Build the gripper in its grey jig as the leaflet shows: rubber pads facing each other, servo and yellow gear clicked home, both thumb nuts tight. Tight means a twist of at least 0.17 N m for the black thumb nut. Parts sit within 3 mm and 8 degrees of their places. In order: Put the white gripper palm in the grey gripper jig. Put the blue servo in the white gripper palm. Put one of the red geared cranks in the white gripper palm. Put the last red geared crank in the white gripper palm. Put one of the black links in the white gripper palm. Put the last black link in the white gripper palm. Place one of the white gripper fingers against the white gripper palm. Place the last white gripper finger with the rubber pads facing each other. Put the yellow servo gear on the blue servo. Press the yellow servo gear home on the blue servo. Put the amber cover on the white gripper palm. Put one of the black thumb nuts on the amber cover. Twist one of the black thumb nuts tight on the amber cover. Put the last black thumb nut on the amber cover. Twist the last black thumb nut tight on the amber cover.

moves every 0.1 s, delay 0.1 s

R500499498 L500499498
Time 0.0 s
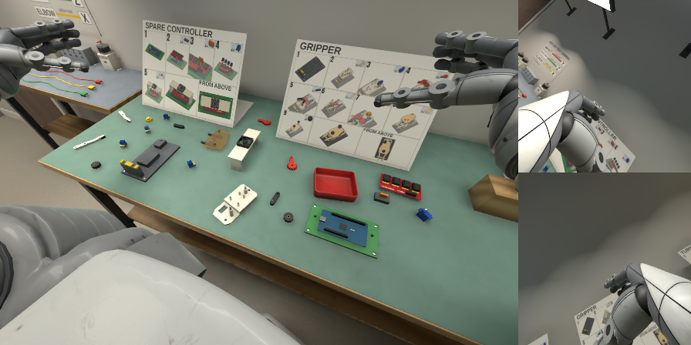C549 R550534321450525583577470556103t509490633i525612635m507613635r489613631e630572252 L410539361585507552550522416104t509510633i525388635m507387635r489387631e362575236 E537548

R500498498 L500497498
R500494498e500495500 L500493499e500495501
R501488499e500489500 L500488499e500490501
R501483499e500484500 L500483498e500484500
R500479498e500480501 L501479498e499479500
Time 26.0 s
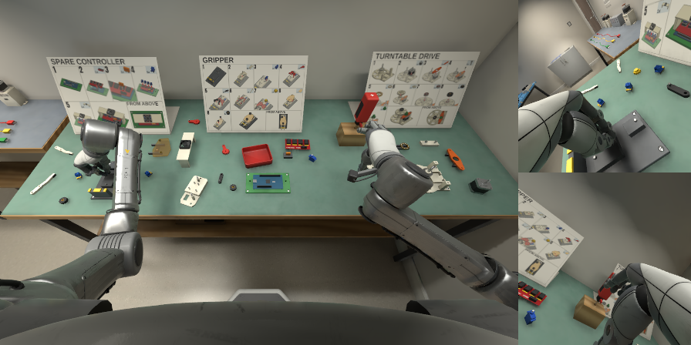C555 R575626354509587549515450585103t509490633i525612635m506613635r489613631e627619247 L360662360500600500600500499000t519450633i526443636m506449632r489456568e413636279 E500555

L500501500t502479490r500500497
Lt502480490r500499497
L499500499t502479490r500499497
L499500497t502480490r500499497
L500501497t502480490
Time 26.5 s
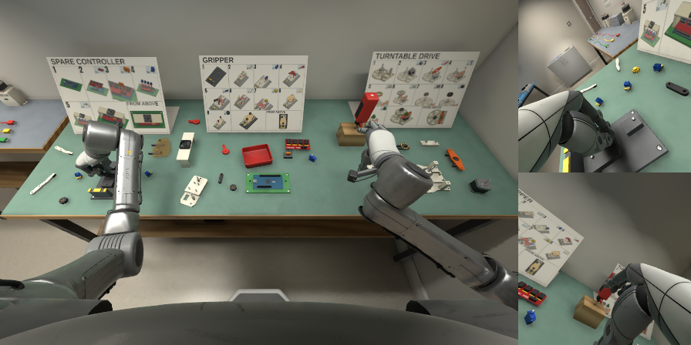C555 R575626354509587549515450585103t509490633i525612635m506613635r489613631e627619247 L360663360500600500600500499000t519449633i525442636m505450631r489455563e413636279 E500555

L501501498t502480490r500499498
L501500500t502480490r500499499
L501500500t502480490r500498499
L500501500t502480490
L499501499t502480490
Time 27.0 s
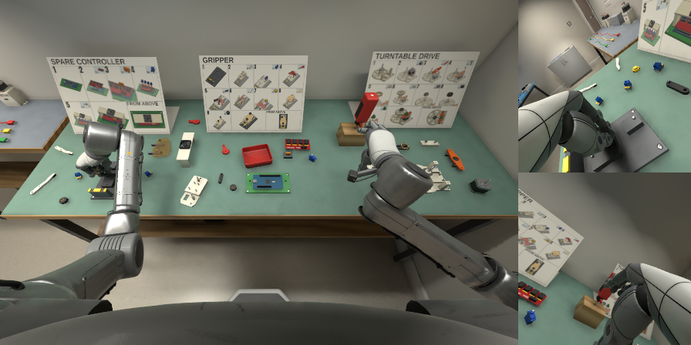C555 R575626354509587549515450585103t509490633i525612635m506613635r489613631e627619247 L360664360500600500600500499000t519449633i525442636m505450631r489454560e414636279 E500555

Lt502480490
Lt502480490
Lt502480490
Lt502480491
Lt500492496i499506497m501493502r500501502
Lt496519502i502484501m501477505r500501505
Lt494537502i501472501m501464505r500504508
Li502467500m501463503r500501507
Lt495528500i499475499r500501506
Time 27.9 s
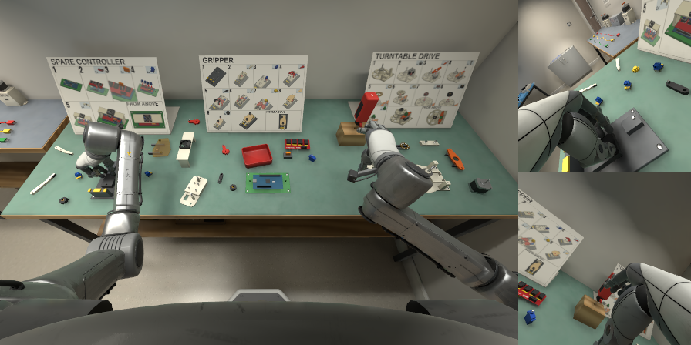C555 R575626354509587549515450585103t509490633i525612635m506613635r489613631e627619247 L360664360500600500600500499045t514479635i527418637m507416636r489456568e414636279 E500555

Lt498513499i499488498r500500504
Lt499507499
Li500498500
hold
hold
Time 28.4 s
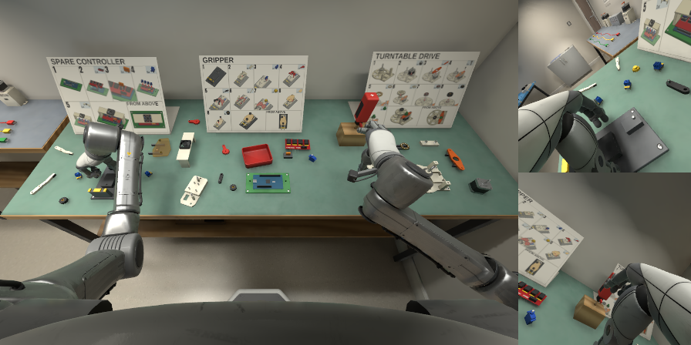C555 R575626354509587549515450585103t509490633i525612635m506613635r489613631e627619247 L360664360500600500600500499069t512492634i526406636m507406636r489456572e414636279 E500555

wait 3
L500498499
L500492499
L500483499
L500474499
L500470499
L500473499
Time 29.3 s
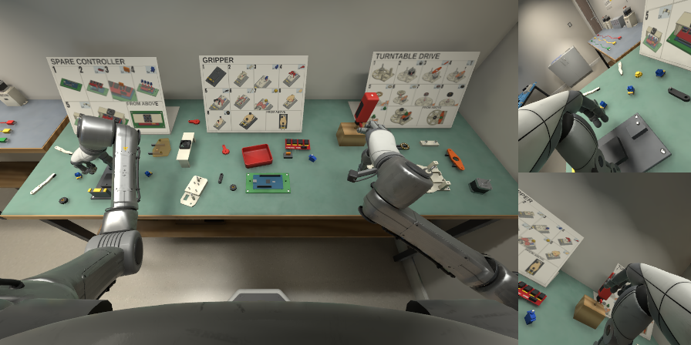C555 R575626354509587549515450585103t509490633i525612635m506613635r489613631e627619247 L360656360500600501600500499069t512492634i526406636m507406636r489456572e413635280 E500555

L500480500
L500489500
hold
hold
L505500498501505502500t500502500i500499500m500498500
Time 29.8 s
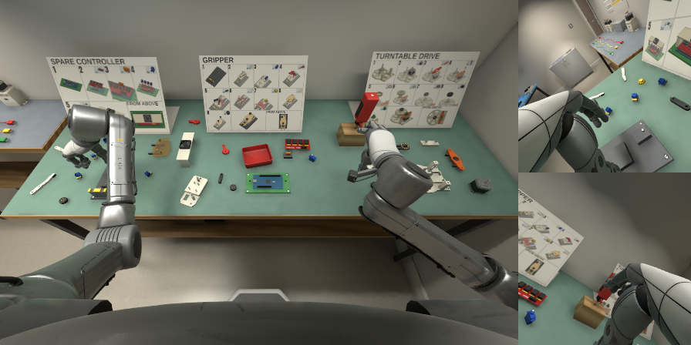C555 R575626354509587549515450585103t509490633i525612635m506613635r489613631e627619247 L360650360500600500600500499069t512492634i526406636m507406636r489456572e412633283 E500555

L511500498503512504500t500503500i500498500m500497500e499510481
L519500497506521507500e499516466
L525499497509528509500i500498500e499519455
L531500497510534510500e496519447
L534500497509538511500e490514443
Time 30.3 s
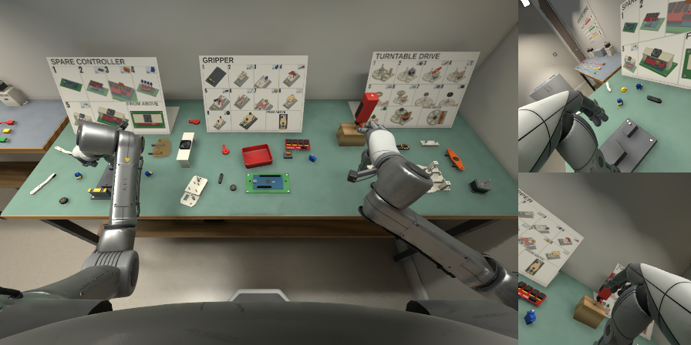C555 R575626354509587549515450585103t509490633i525612635m506613635r489613631e627619247 L368650360490599511593513466074t511494634i526404636m507404636r489456572e412639270 E500555

L534499497508540512500e482507444
L534497497507541512500e474500448
L535497498505541511500e467493456
L536496498503541511500e459485464
L536496498501541512500e451477473
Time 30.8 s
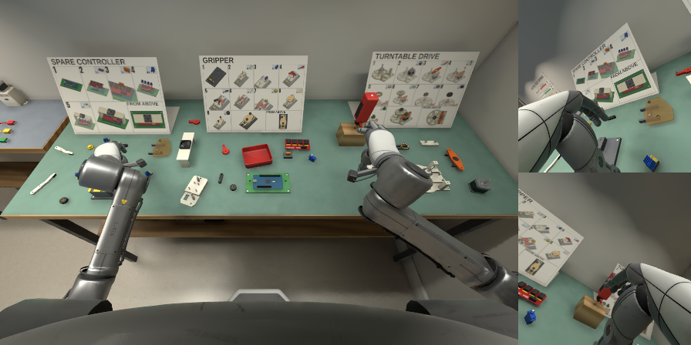C555 R575626354509587549515450585103t509490633i525612635m506613635r489613631e627619247 L388648361484593533536536414075t511495634i526403636m507404636r489456572e397640240 E500555

L535496498500541512500
L534497499498541511500
L535499500497541511500
L535500500496541510500
L535503500494541510500
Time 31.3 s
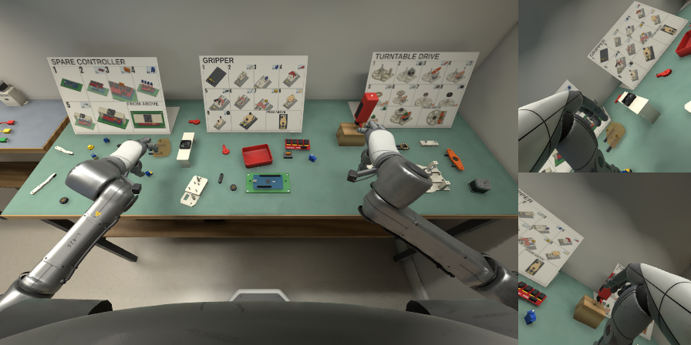C555 R575626354509587549515450585103t509490633i525612635m506613635r489613631e627619247 L405648361488591539469534411075t511495634i526403636m507404636r489456572e375626237 E500555

L534504500493541510500
L533505500492541509500
L532504500491540508500
L529503501489538507500e491434567
L528501501488536506500e506452565
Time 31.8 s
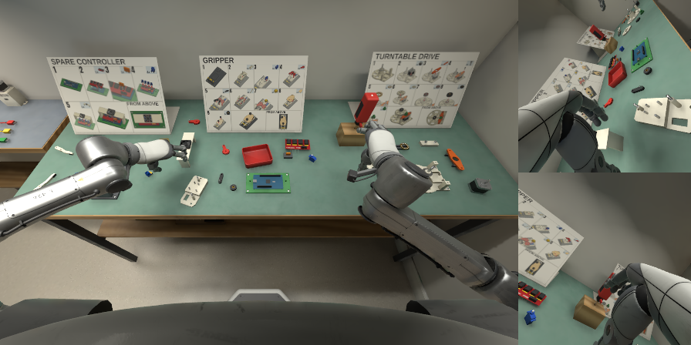C555 R575626354509587549515450585103t509490633i525612635m506613635r489613631e627619247 L425652361497595530409510459075t511495634i526403636m507404636r489456572e353586268 E500555

L529500502487536505500e518471562
L530498502486536504500
L530497502485535503500
L528497502485531503500
L523499502487526503500
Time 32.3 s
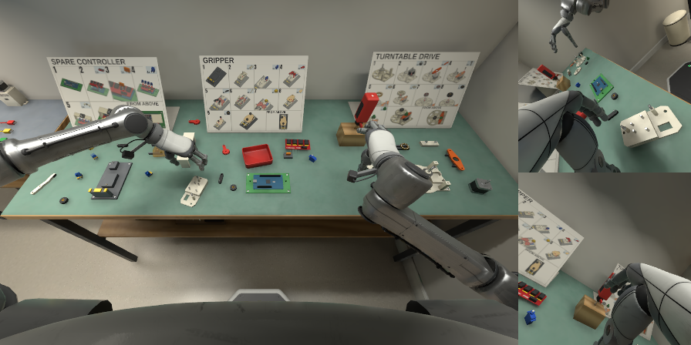C555 R575626354509587549515450585103t509490633i525612635m506613635r489613631e627619247 L440653361501600508402500518075t511495634i526403636m507404636r489456572e367580296 E500555

L515504501492516502500
L507509500496508501500
L502507499
hold
hold
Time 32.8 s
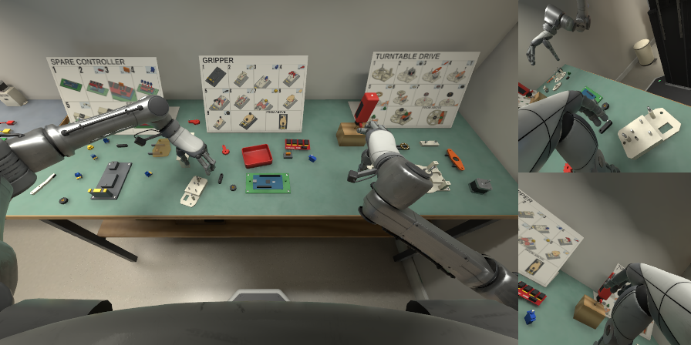C555 R575626353509587549515450585103t509490633i525612635m506613635r489613631e627619246 L444656361500600500406500534075t511495634i526403636m507404636r489456572e374582303 E500555

L500499499
L500500498
L498503492
L496506485
L494509478
L494512473
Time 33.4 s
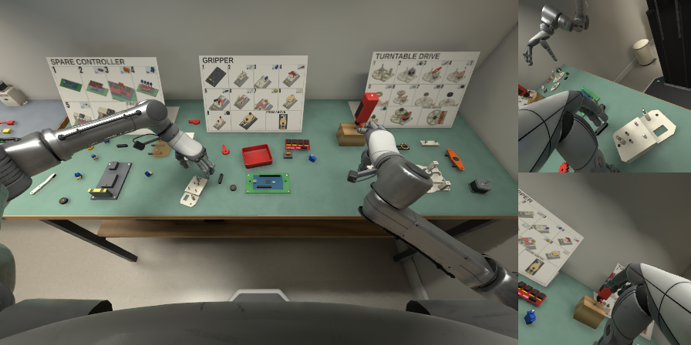C555 R575626353509587549515450585103t509490633i525612635m506613635r489613631e627619246 L443658357500600500406500534075t511495634i526403636m507404636r489456572e373583301 E500555

L495515475
L495516481500501499500
L498515489
L499514496e503505501
L500513498
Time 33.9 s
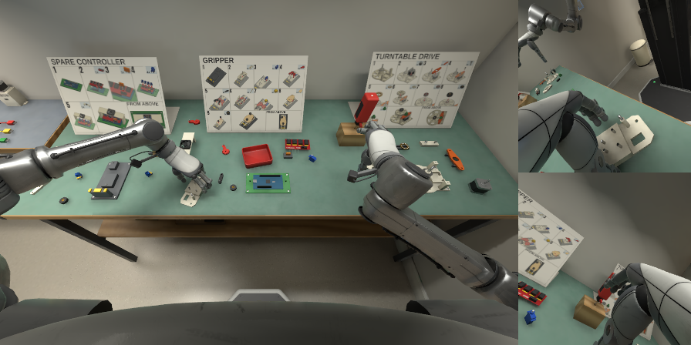C555 R575626354509587549515450585103t509490633i525612635m506613635r489613631e627619247 L441666348500600500406500534075t511495634i526403636m507404636r489456572e368586294 E500555

L500511499
hold
L500501499
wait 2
Lt500497500i500503500m500503500
Lt501496500i500504500m500505500
Lt501495500i500504500
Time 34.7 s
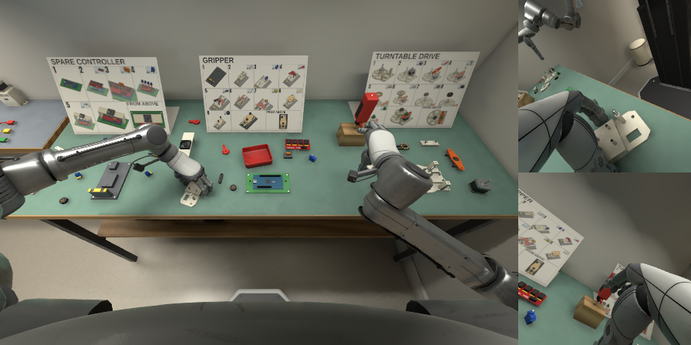C555 R575626354509587549515450585103t509490633i525612635m506613635r489613631e627619247 L441670348500600500406500534074t511494634i526404636m507404636r489456572e370588295 E500555

Lt501496500i500504500m500505500
Lt501496500i500504500m500505500
Lt501496500i500504500m500505500
Lt501496500i500505500m500505500
Lt501496500i500505500m500505500
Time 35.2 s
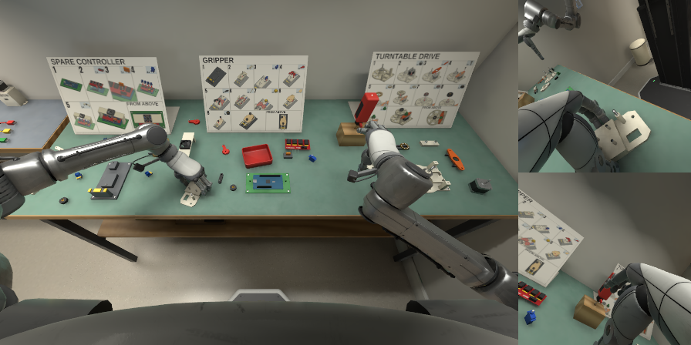C555 R575626354509587549515450585103t509490633i525612635m506613635r489613631e627619247 L441670348500600500406500534060t512488634i526410636m507412636r489456572e370588295 E500555

Lt501496500i500505500m500506500
Lt500501500i500505500m500501500
Lt500495500i500502500m500503499
Lt501484498i499506499m500507498r500500497
Lt502474496i499510498m499511497
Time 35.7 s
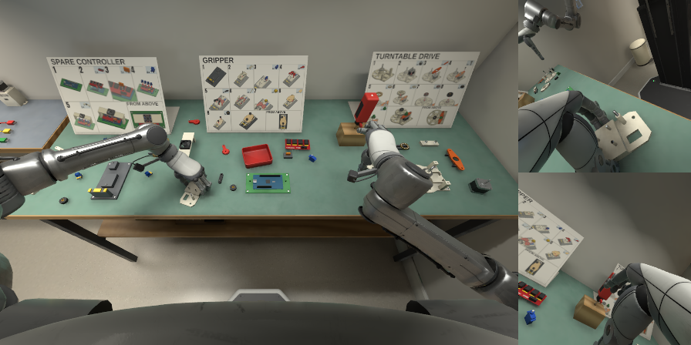C555 R575626354509587549515450585103t509490633i525612635m506613635r489613631e627619247 L441670348500600500406500534055t512487634i526416636m507415636r489456572e370588295 E500555

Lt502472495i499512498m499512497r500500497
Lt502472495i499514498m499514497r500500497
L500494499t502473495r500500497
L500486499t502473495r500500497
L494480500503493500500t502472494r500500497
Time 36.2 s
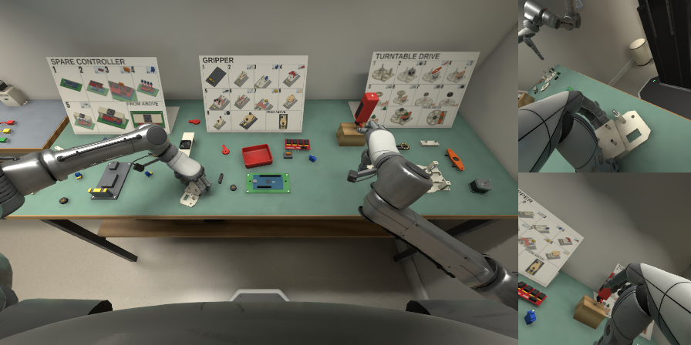C555 R575626354509587549515450585103t509490633i525612635m506613635r489613631e627619247 L441669348500600500406500534052t513485634i526416635m507416635r489456567e369587294 E500555

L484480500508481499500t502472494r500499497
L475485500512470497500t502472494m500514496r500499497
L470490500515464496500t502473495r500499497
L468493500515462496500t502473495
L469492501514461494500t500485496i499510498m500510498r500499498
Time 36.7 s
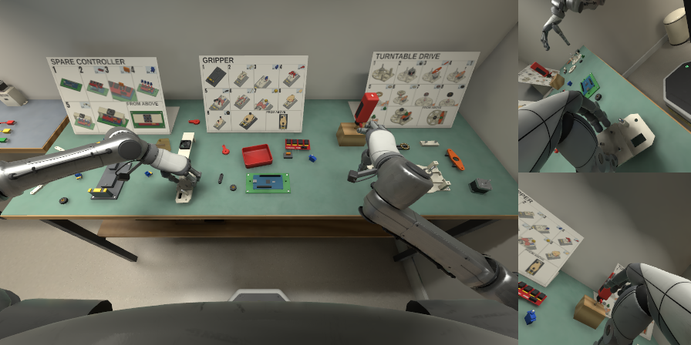C555 R575626354508587549515450585103t509490633i525612635m506613635r489613631e627619246 L432661349500599515400500497026t516468631i525425634m507425633r489455562e356580279 E500555

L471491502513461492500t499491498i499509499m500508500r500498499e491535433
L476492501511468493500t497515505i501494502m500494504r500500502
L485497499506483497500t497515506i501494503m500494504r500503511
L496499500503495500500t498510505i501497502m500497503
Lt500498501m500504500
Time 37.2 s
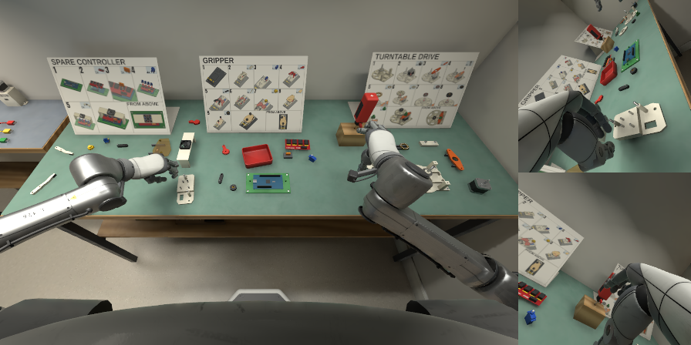C555 R575626354509587549515450585103t509490633i525612635m506613635r489613631e627619247 L419657351496595531418515445022t516466633i525428635m507428635r489455564e352591253 E500555

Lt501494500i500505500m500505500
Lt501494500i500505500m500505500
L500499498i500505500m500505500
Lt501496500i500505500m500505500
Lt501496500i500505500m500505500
